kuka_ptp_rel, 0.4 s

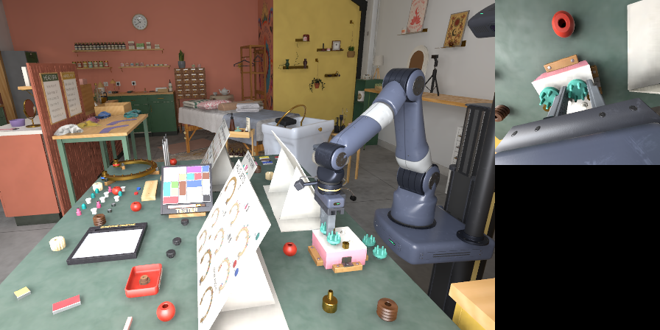R joints -28 31 85 0 64 24, 459 211 78, 0 0 -100, 6 -100 0, 37. Torso joints 411. Base. Camera 736 997 547, -6 -95 -31, -100 7 -3

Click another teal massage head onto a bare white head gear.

PTP_REL {A1 -0.04, A2 -0.24, A3 -0.38, A4 0.01, A5 0.68, A6 0.03}
GRIP(51.6)
